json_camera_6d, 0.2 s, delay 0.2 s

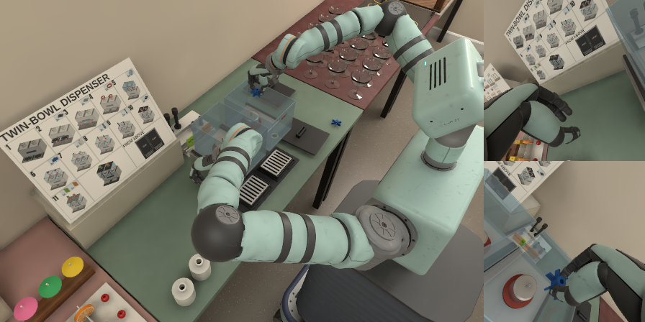R 49 -224 1087, 0 62 78, -79 -48 38, 5, tips 13 27 104, 13 50 105, 6 37 53. L -94 50 936, -1 63 78, 100 8 -5, 20, tips 13 -23 104, 18 -56 106, 3 -55 105. Base. Camera 1807, 1 -62 -78
{"right": {"position": [0.049, -0.224, 1.087], "rotation": [-0.613, 0.619, -0.491, -0.790, -0.479, 0.382], "gripper": 0.005, "thumb": [0.013, 0.027, 0.104], "index": [0.013, 0.050, 0.105], "middle": [0.006, 0.037, 0.053]}, "left": {"position": [-0.094, 0.050, 0.936], "rotation": [0.093, -0.776, 0.624, 0.996, 0.078, -0.051], "gripper": 0.020, "thumb": [0.013, -0.023, 0.104], "index": [0.018, -0.056, 0.106], "middle": [0.003, -0.055, 0.105]}, "base": [0.000, 0.000, 0.000]}

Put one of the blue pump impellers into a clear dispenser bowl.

{"right": {"position": [0.030, -0.182, 1.133], "rotation": [-0.610, 0.620, -0.493, -0.792, -0.481, 0.376], "gripper": 0.000, "thumb": [0.015, 0.040, 0.100], "index": [0.015, 0.037, 0.100], "middle": [0.006, 0.037, 0.053]}, "left": {"position": [-0.094, 0.050, 0.936], "rotation": [0.093, -0.776, 0.624, 0.996, 0.078, -0.051], "gripper": 0.020, "thumb": [0.013, -0.023, 0.105], "index": [0.018, -0.056, 0.105], "middle": [0.003, -0.055, 0.105]}, "base": [0.000, 0.000, 0.000]}
